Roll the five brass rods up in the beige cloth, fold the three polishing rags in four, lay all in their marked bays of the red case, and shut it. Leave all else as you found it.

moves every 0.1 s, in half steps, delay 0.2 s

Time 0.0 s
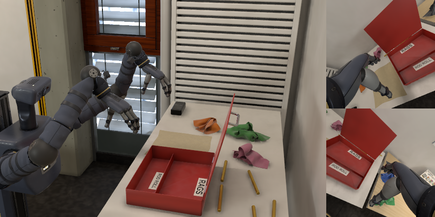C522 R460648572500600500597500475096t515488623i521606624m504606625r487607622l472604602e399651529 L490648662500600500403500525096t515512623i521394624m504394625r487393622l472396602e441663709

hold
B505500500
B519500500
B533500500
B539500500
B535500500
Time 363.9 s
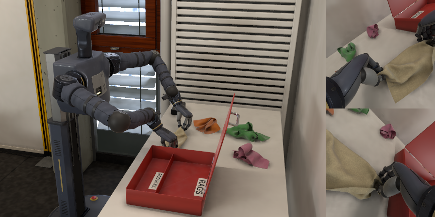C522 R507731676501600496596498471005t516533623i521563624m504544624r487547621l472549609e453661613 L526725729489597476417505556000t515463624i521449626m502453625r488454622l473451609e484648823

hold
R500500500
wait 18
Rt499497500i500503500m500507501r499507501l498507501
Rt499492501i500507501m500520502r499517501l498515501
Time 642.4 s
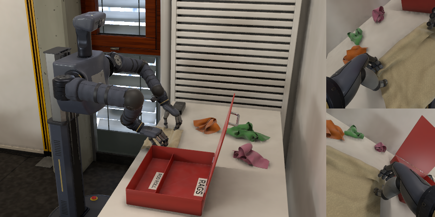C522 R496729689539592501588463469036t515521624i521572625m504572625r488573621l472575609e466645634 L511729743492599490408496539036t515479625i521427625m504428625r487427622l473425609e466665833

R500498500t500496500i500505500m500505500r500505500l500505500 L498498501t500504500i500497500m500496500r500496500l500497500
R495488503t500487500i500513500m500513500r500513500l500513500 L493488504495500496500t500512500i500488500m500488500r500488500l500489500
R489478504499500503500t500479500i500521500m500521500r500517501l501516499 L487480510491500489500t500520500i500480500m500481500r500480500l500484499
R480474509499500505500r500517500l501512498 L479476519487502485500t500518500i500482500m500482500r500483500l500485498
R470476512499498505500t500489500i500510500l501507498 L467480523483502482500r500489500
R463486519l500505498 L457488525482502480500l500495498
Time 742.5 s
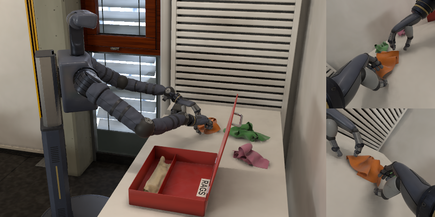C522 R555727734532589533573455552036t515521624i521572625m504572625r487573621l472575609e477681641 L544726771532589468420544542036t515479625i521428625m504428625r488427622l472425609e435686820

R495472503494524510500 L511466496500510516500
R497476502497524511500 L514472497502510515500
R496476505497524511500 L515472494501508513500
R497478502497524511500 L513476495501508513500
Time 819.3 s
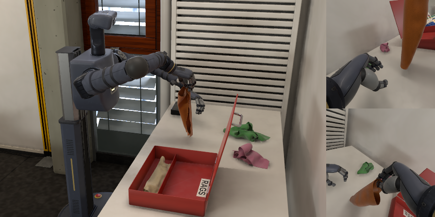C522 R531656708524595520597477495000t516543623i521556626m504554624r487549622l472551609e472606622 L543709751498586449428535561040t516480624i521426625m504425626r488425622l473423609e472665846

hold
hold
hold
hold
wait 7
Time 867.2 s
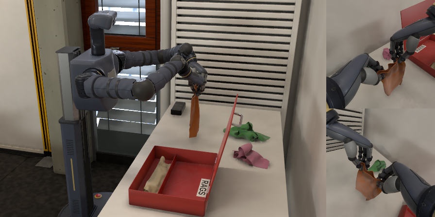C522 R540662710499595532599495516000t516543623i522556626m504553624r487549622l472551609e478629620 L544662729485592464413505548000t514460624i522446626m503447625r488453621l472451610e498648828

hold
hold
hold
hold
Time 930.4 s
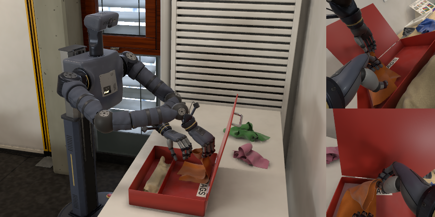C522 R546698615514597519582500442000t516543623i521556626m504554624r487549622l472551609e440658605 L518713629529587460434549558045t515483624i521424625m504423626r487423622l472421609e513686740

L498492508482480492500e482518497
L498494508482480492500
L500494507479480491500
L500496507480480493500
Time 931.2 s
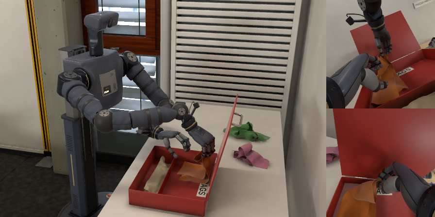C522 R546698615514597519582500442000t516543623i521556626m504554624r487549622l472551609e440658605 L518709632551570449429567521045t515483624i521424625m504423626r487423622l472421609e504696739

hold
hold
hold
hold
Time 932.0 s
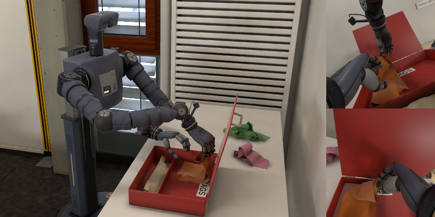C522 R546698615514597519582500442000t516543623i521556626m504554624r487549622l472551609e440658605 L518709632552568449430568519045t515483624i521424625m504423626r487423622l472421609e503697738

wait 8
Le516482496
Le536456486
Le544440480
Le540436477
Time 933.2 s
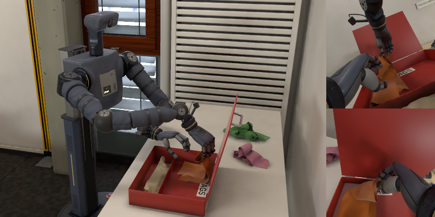C522 R546698615514597519582500442000t516543623i521556626m504554624r487549622l472551609e440658605 L518709632552568449430569520045t515483624i521424625m504423626r487423622l472421609e504695738

Le533436474
Le528434472
L499498498e522432469
Lt500501500i500499500m500499500r500499500l500499500e516432468
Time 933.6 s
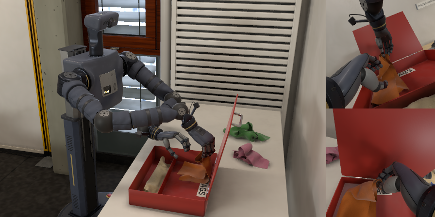C522 R546698615514597519582500442000t516543623i521556626m504554624r487549622l472551609e440658605 L519709633553568449430569519045t515483624i521424625m504423626r487423622l472421609e513682733

L500500500497496502500t500509500i500490500m500490500r500491500l500491500e507456475
L500500500493492504500t500515500i500485500m500485500r500485500l500487498e496490484
L500500500489486504500
L502500499485482506500l501494498
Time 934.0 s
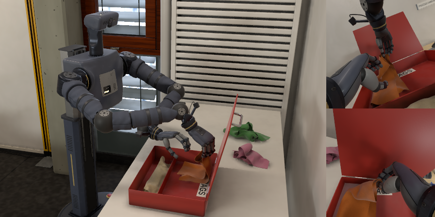C522 R546698615514597519582500442000t516543623i521556626m504554624r487549622l472551609e440658605 L519709632553568449429569518049t515485624i521421626m504421626r487421622l472418610e516669726

L501502497481480506500l500497499
L502502496481478506500
L502502496481478506500
L505500497480478505500
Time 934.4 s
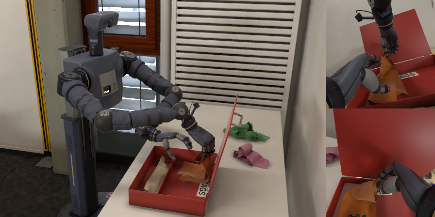C522 R546698615514597519582500442000t516543623i521556626m504554624r487549622l472551609e440658605 L519709632556564448425566501074t515498624i521409626m504408626r487408622l472407607e512673724

L507502496480478505500e475514477
L509502495481478506500
L509502495482478505500
L509502495481480506500
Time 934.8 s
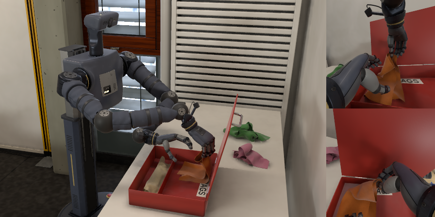C522 R546698615514597519582500442000t516543623i521556626m504554624r487549622l472551609e440658605 L520709631562559449424561478075t515498624i521409625m504408626r487408622l472406607e507678719

L511502496481480506500
L513502495481478506500
L514500492481478506500
L514502492481478506500
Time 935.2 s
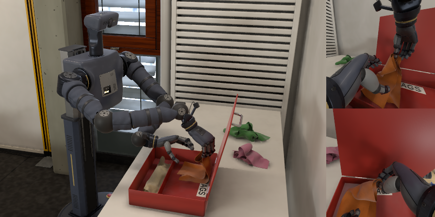C522 R546698615514597519582500442000t516543623i521556626m504554624r487549622l472551609e440658605 L523710630568555451426553458075t515498624i521409625m504408626r487408622l472406607e501681715

L515502494480478505500
L517502493481480504500
L523502492487486505500
L532502491
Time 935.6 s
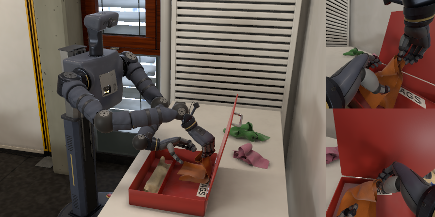C522 R546698615514597519582500442000t516543623i521556626m504554624r487549622l472551609e440658605 L526710628573551455433541438075t515498624i521409625m504408626r487408622l472406607e494683710

L544504489
L554504485
L548504487e497482483
L535504489e498480485
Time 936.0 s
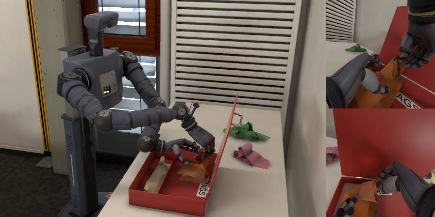C522 R546698615514597519582500442000t516543623i521556626m504554624r487549622l472551609e440658605 L534711626575550457436536432075t515498624i521409625m504408626r487408622l472406607e491681707

L521500493e499486489
L508500498
hold
hold
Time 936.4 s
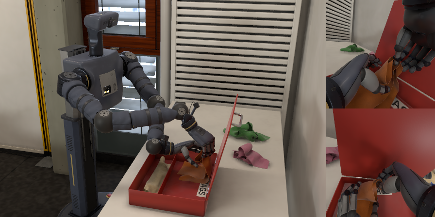C522 R546698615514597519582500442000t516543623i521556626m504554624r487549622l472551609e440658605 L542711624575550457436536432075t515498624i521409625m504408626r487408622l472406607e490678704

hold
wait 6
L501496495499502498500
L506490490499506498500
L507486489497512499500
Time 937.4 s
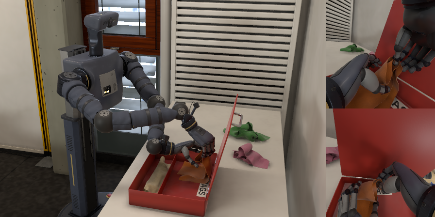C522 R546698615514597519582500442000t516543623i521556626m504554624r487549622l472551609e440658605 L542711624575550456436536432075t515498624i521409625m504408626r487408622l472406607e490678704

L509484492497514499500
L505484501
L502486512
L502486520
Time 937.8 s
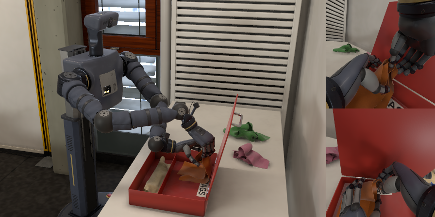C522 R546698615514597519582500442000t516543623i521556626m504554624r487549622l472551609e440658605 L544708621571549450431536437075t515498624i521409625m504408626r487408622l472406607e494677706

L501486525
L501488527501502502500
L501490527
L501490525502504503500
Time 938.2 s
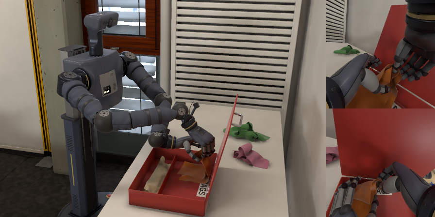C522 R546698615514597519582500442000t516543623i521556626m504554624r487549622l472551609e440658605 L544705626571549449431536437075t515498624i521409625m504408626r487408622l472406607e499677711

L498492524503504505500
L496492525503504505500e527492526
L495492524505504504500
L496494521504504502500
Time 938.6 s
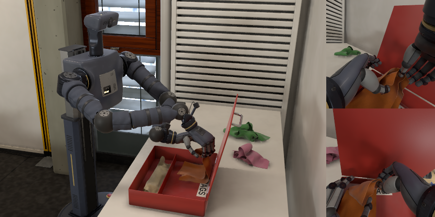C522 R546698615514597519582500442000t516543623i521556626m504554624r487549622l472551609e440658605 L544704631568552448428534440075t515498624i521409625m504408626r487408622l472406607e505678718

L496498514
L500500507501502502500
hold
hold
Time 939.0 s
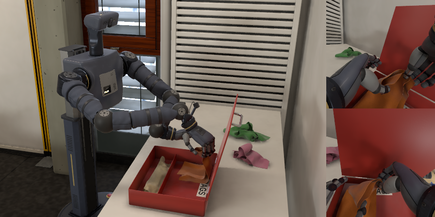C522 R546698615514597519582500442000t516543623i521556626m504554624r487549622l472551609e440658605 L543702635566554448426534442075t515498624i521409625m504408626r487408622l472406607e510677722

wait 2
L497500499t500494500i500504500m500504500r500504500l500510502
L496502498t500487500i500511500m500512500r500511500l500518502
L495504499t500487500i500511500r500511500
L495506499t500488500i500511500m500512500r500512500l500512500
L494506497t500490500i500512500m500513500r500512500l500512500
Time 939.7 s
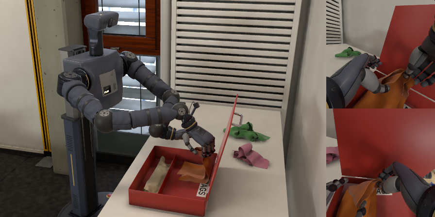C522 R546698615514597519582500442000t516543623i521556626m504554624r487549622l472551609e440658605 L542703635565555448425534443066t515493624i521413626m504413626r487412622l472416609e510677722

L494506497t500491500i500512500m500513500r500512500l500512500
L495504499t500491500i500513500m500513500r500513500l500512500
L496502500t500491500i500513500m500513499r500513500l501506500
L497500499t500490500i500511500m500506499r500511500l501504500
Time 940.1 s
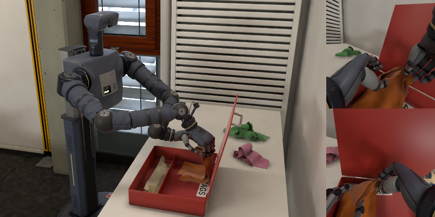C522 R546698615514597519582500442000t516543623i521556626m504554624r487549622l472551609e440658605 L541704634565555448425534443036t515479624i521428626m504429626r487427622l472432609e509678722

Lt500490500m500506500r500506500
Lt500496499i500504499m500502500r500507500l500505500
Lt502482494i500512496m501508498r500507500l500507500
Lt504469485i499520492m501513495r500508499l500507500
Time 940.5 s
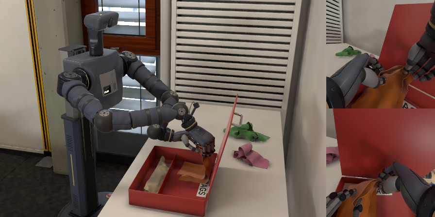C522 R546698615514597519582500442000t516543623i521556626m504554624r487549622l472551609e440658605 L541704634565555448425534443013t515468624i521441626m504440625r487441622l473439609e508678721

Lt504468484i499519492m501512495
Lt504474487i498517492l500503500
Lt503479491i499515494m500506498r500502500l500502500
Lt504484494i502513496m500505499r500502500l500502500
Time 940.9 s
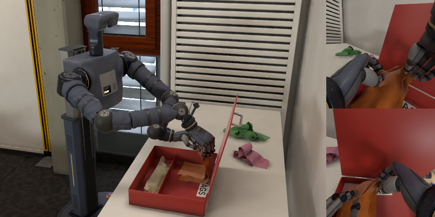C522 R546698615514597519582500442000t516543623i521556626m504554624r487549622l472551609e440658605 L541704634565555448425534443000t515460622i520446625m505448624r487449621l473447609e508678721

Lt503490497i504511497m500504500r500502500l500502500
Lt503491497r500503500l500503500
Lt502486495i500513496m500506498
Lt502485494i499513495
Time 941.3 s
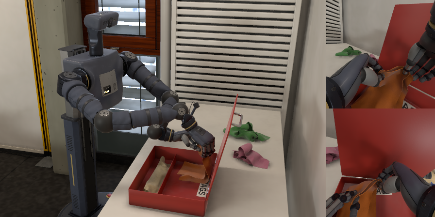C522 R546698615514597519582500442000t516543623i521556626m504554624r487549622l472551609e440658605 L541704634565555448425534443000t515460622i520446626m504448625r487451621l472449609e508678721

hold
Lt502483494m500505498
Li498512495
Lt502484494
Lt502484494i497513495m501506497
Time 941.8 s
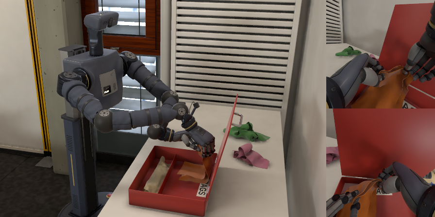C522 R546698615514597519582500442000t516543623i521556626m504554624r487549622l472551609e440658605 L541704634565555448425534443000t515460623i523447626m503450625r487453621l472451609e508678721

hold
hold
Lt502483494i499514495
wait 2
R500500500500498500500 L501500502503506498500t503482493i499515494m501507497
R500500500502496499500 L502500503507512496500
R500500500502494499500 L502498503509516495500
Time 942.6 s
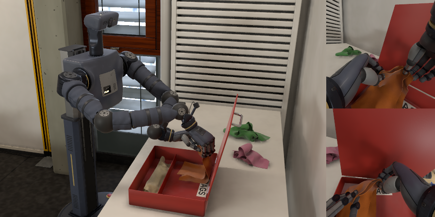C522 R546698615514597519582500442000t516543623i521556626m504554624r487549622l472551609e440658605 L541704634565555448425534443000t515460624i521447626m504450625r487453621l472451609e508678721

R500500500502494499500 L500498504510520494500
R500498500502494499500 L500500504512522493500
R500498500502492499500 L503500505512520493500
R500498500502494499500 L503498505510520494500e524482526
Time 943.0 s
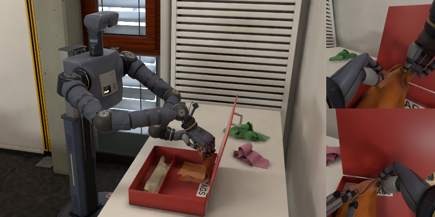C522 R546699615514597521584500446000t516543623i521556626m504554624r487549622l472551609e439658605 L541704635561556444421540454000t515460624i520447626m504450626r487453621l472451609e512677726

R497500499502494499500 L502498503510522494500
R497500499502494499500 L500500504510522494500
R500500500503494498500 L501500506512522493500
R500500500503492498500 L501500506512520493500
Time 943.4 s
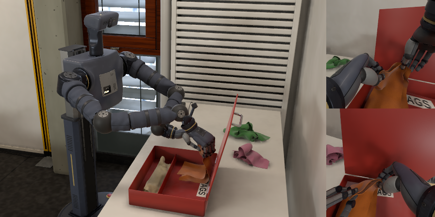C522 R546699615513596523587500450000t516543623i521556626m504554624r487549622l472551609e438659604 L541704635554558439417548471000t515460624i520447626m504450626r487453621l472451609e517673732

R500500500502492499500 L502498503510520494500
R500498500502494499500 L502498503510522494500e519476526
R498498501502494499500 L503500505512522493500
R498500501502494499500 L501500506512522493500
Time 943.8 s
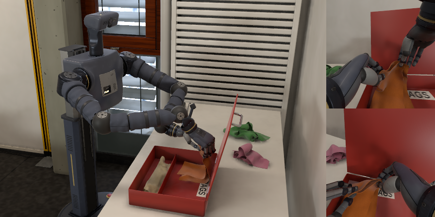C522 R546699616513596525589500455000t516543623i521556626m504554624r487549622l472551609e438659604 L541704636548561436416554489000t515460624i520446627m504450626r487453621l472451609e521670738

R498500501503492498500 L501500506510520494500
R498498501502492496500 L501498506511520496500
R496500500500490493500 L500500504510518497500
R491504500501486486500 L499502505507512496500
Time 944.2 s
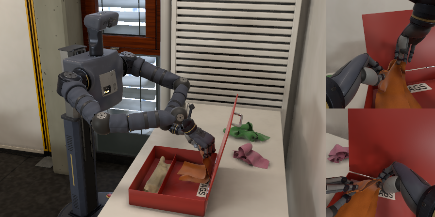C522 R546699616512595528592500460000t516543623i522556626m504554624r487549622l472551609e437660604 L542704637541564435419558507000t515460624i520446627m504450626r487453621l472451609e525665743

R485510502502484483500 L497504506507510496500
R480514505501484481500 L497508506508510498500e507486512
R478516506501484481500 L495510507506510499500e506486510
R476518507501484481500 L493508508506510499500
